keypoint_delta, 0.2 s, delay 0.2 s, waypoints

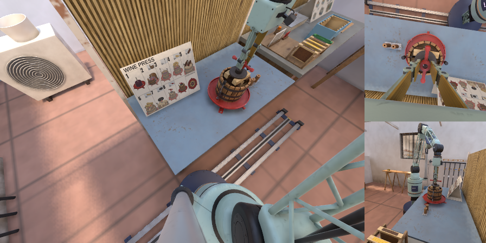R 309 415 539, 0 100 1, -81 0 -59, 35. Base. Head 31 64. Camera 1445, 0 90 44, 100 0 0

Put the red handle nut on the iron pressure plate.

R500500501491500493509500506 B500500500
